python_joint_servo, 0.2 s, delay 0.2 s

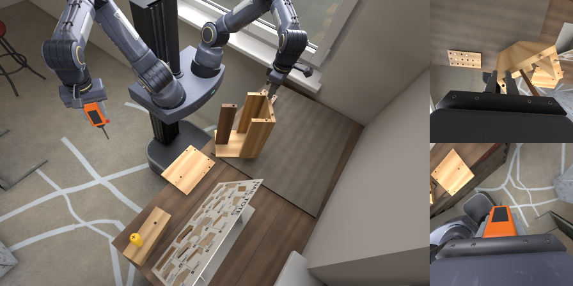R joints 10 -31 -34 101 -32 91 -17, 102 -501 353, 0 0 -100, -50 -86 0, 42. L joints -8 41 41 73 -39 90 55, 480 14 320, 1 -1 -100, 8 -100 1, 18. Torso joints 588. Base. Camera 653 -681 970, -26 47 -84, 79 60 9
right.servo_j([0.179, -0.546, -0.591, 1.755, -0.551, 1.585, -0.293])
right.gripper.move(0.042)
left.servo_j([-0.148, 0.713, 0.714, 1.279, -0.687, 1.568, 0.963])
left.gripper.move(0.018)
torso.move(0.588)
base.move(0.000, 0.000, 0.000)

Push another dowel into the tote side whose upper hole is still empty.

right.servo_j([0.180, -0.546, -0.589, 1.755, -0.551, 1.587, -0.292])
right.gripper.move(0.032)
left.servo_j([-0.106, 0.628, 0.723, 1.287, -0.649, 1.624, 0.907])
torso.move(0.589)
